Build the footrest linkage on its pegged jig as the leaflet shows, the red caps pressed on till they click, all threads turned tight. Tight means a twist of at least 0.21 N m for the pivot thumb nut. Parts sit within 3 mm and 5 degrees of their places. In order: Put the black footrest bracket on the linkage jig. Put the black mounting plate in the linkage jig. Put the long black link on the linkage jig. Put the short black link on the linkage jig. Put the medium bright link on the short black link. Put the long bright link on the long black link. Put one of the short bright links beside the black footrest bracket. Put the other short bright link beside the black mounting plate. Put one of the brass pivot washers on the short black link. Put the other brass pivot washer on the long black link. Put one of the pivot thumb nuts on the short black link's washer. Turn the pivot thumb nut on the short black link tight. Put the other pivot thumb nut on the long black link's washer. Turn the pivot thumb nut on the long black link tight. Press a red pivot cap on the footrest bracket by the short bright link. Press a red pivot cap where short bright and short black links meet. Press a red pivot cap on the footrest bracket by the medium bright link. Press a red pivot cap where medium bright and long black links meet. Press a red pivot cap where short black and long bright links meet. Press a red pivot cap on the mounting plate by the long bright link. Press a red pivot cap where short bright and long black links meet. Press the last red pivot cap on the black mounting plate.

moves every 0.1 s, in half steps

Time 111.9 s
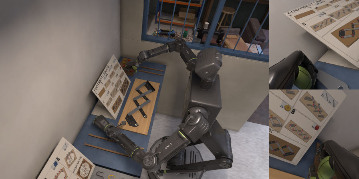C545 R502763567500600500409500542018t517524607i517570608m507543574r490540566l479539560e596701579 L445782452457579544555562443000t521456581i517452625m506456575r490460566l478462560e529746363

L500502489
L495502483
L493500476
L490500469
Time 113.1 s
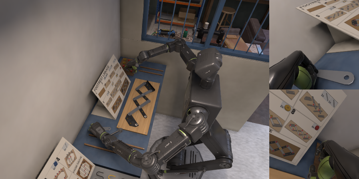C545 R502763567500600500409500542018t517524607i517570608m507543574r490540566l479539560e596701579 L439781437457579544555561443000t521456581i517453624m506456574r490460566l478462560e526733356

L502458501
L503462499i500499500
L502470501
L503482499
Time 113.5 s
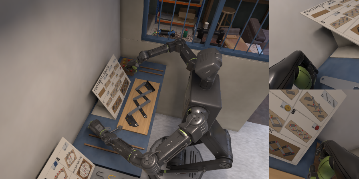C545 R502763567500600500409500542018t517524607i517570608m507543574r490540566l479539560e596701579 L439774437457579544555562444000t521456581i518455624m506456574r490460566l478462560e526729353

hold
Li500498501
hold
hold
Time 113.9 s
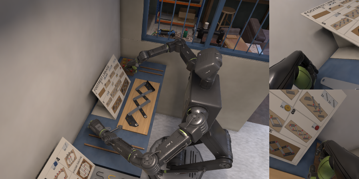C545 R502763567500600500409500543018t517524607i517570608m507543574r490540566l479539560e596701579 L439773437457579544555562443000t521456581i518454624m506456575r490460566l478462560e526728353

hold
L502498501i499499500
hold
L502498501
hold
Li500498501
hold
